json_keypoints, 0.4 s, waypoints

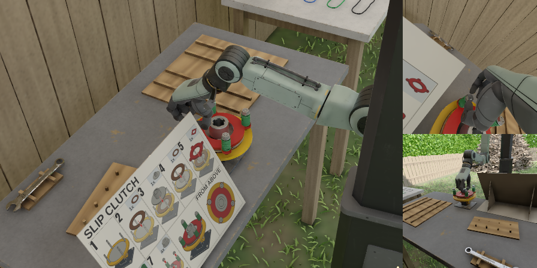R 119 570 142, 0 0 -100, 16 99 0, 12, tips 22 34 129, 24 78 131, 8 52 89, -13 48 80. Base. Camera -866 82 1149, 66 31 -69, 37 -93 -6
{"arm": {"points": [118.7, 569.6, 261.9, 116.4, 553.9, 141.9, 121.5, 585.3, 141.9], "thumb": [22.2, 34.4, 128.8], "index": [23.6, 78.2, 130.6], "middle": [8.2, 52.4, 89.4], "ring": [-13.2, 48.1, 79.7]}, "base": [0.0, 0.0, 0.000]}

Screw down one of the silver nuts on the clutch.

{"arm": {"points": [118.8, 571.8, 262.6, 122.1, 560.4, 142.6, 114.5, 583.3, 142.6], "thumb": [22.2, 39.4, 128.7], "index": [24.1, 71.8, 130.6], "middle": [8.2, 52.5, 89.1], "ring": [-13.2, 48.1, 79.8]}}
